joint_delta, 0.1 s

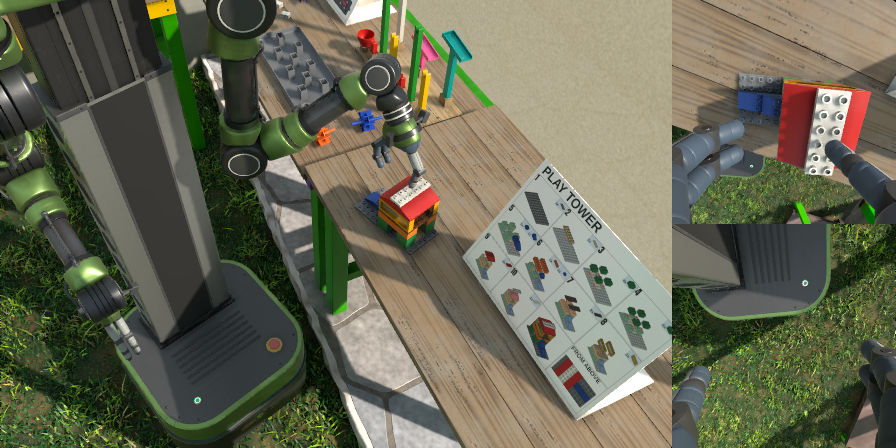R joints 1 -45 112 -1 -107 -2, 72 -222 659, 0 0 -100, 100 0 0, 126, tips 0 -75 146, 12 74 147, -12 74 147. L joints 56 -12 140 33 -100 139, 295 432 927, 1 0 -100, 100 2 1, 70, tips 0 44 144, 12 -42 145, -12 -42 144. Torso joints 602. Base. Camera 934 -284 1942, -47 40 -79, 64 77 0

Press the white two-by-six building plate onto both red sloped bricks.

R499500500500500501500i500500500m500500500 L498494494497510494501t500500500i500499500m500499500
